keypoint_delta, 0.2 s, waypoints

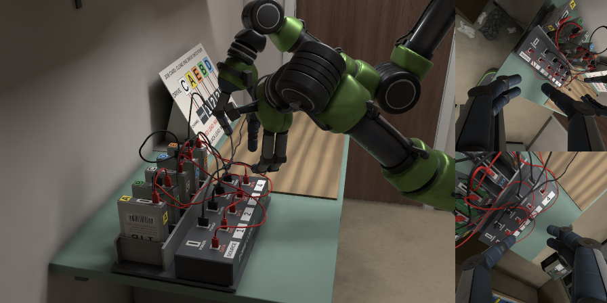R 25 414 1020, 7 100 5, 84 -9 53, 50, tips 0 -34 146, 12 33 147, -12 33 146. L 47 375 782, -18 92 34, -29 -38 88, 32, tips 0 25 145, 12 -24 146, -12 -24 147. Base. Camera 690, -1 43 90, 100 2 0

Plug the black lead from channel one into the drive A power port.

R537493562497499504502499497t500501500i500501500m500500500 L500500500499498504501502496t500500501i500499501m500500500 B500500500
